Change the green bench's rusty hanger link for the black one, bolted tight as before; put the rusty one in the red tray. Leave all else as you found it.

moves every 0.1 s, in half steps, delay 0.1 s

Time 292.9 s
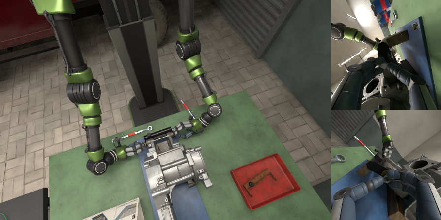C564 R461705302595499532517417447007t500487629i512510632m488514630e410636342 L505706316405499468514588454004t500510643i512489645m488489646e522648409

Rt500498500i500502500m500502500
Rt500497501i500503500m500503500
Rt500497500i500503500
Rm500500499
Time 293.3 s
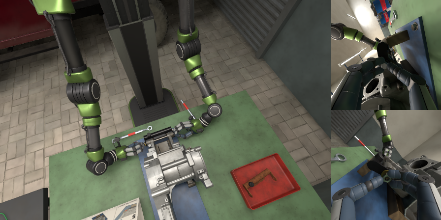C564 R461705301595500532517417447012t500485629i512512632m488516630e410636341 L505706316405499468514588454004t500510643i512489645m488489646e522648409

Ri500502500m500499500
hold
Rt500494500i500510499m500505500
Ri500508499m500505500
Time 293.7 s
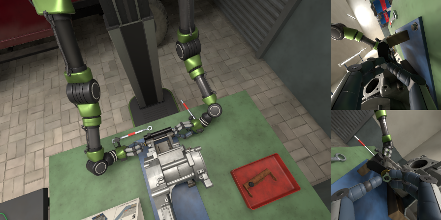C564 R461705301595499532517417447015t500484629i512515632m488516630e410636341 L505706316405499468514588454004t500510643i512489645m488489646e522648409

Ri500505499
Rt500499500
R494496502491500499500t500497500i500502499m500503500
R487494498479500494500i500502500
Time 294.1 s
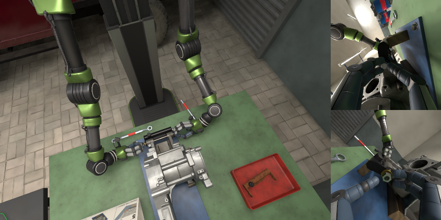C564 R461705301595499532517417447026t500478629i512521631m488521630e410636341 L505706316405499468514588454004t500510643i512489645m488489646e522648409

R482488497459500488500
R482480497439500479500
R485472498428500476500
R487466500421500474500
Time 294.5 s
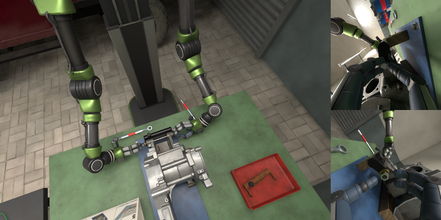C564 R458704300595500532511406469030t500476629i512523631m488523630e409640349 L505706316405499468514588454004t500510643i512489645m488489646e522648409

R487460504429500480500
R486452510442500489500
R486452515459500496500
R490456516470500499500
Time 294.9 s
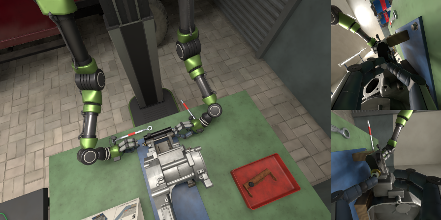C564 R456697301595503532501400507030t500476629i512523631m488523630e408646363 L505706316405499468514588454004t500510643i512489645m488489646e522648409

R493470513481500500500
R496484508
hold
hold
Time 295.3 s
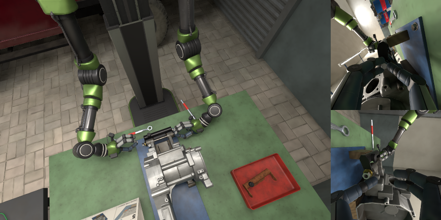C564 R455692303595507531501402518030t500476629i512523631m488523630e408647371 L505706316405499468514588454004t500510643i512489645m488489646e522647409

hold
Rt500498503i500503503m500503503
Rt500485513i500514512m500514512
Rt500467518i500533517m500533517
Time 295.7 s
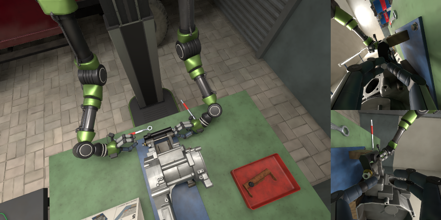C564 R455692303595507531501402518034t500474631i512525633m488525632e408647371 L505706316405499468514588454004t500510643i512489645m488489646e522648409

Rt500457512i500541512m500541512
Ri500535504m500535504
hold
Rt500492499i500509499m500509499
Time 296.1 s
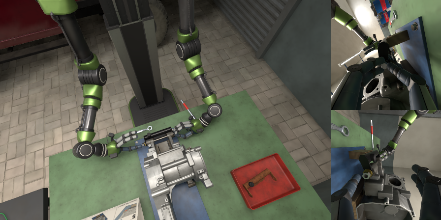C564 R455693303595507531501402518121t500431646i512569648m488569647e408647371 L505706316405499468514588454004t500510643i512489645m488489646e522648409

hold
hold
hold
hold
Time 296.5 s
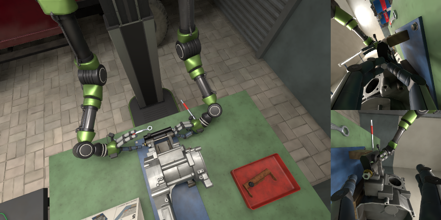C564 R455693303595507531501402518126t500425646i512574647m488574647e408647371 L505706316405499468514588454004t500510643i512489645m488489646e522648409

hold
hold
hold
R506496505
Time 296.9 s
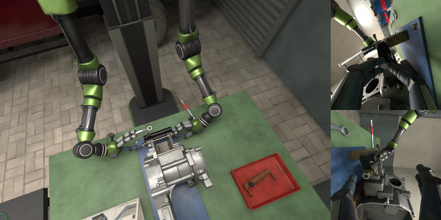C564 R455693303595507531501402518126t500425646i512574647m488574647e408647371 L505706316405499468514588454004t500510643i512489645m488489646e522648409

R513494507
R522492510
R524490511
R521488508
